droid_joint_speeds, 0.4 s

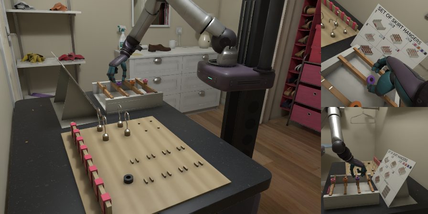R joints 24 54 -31 88 80 62 -117, 514 -279 871, 0 10 -100, 92 38 3, 42, tips 15 18 124, 24 75 125, 6 75 125, -10 41 65, -22 40 59. Torso joints 691. Base. Camera 649 987 1223, -27 -89 -37, -96 28 3

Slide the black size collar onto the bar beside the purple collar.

[-0.47, -0.36, 0.06, 0.47, 0.03, -0.28, 0.00, 0.57, 0.000, 0.000, 0.000, 0.000, 0.000, 0.000, 0.000, 0.000, 0.000, 0.000, -0.001, 0.003, 0.000, 0.000, 0.000, 0.000, 0.000, 0.000, 0.000]
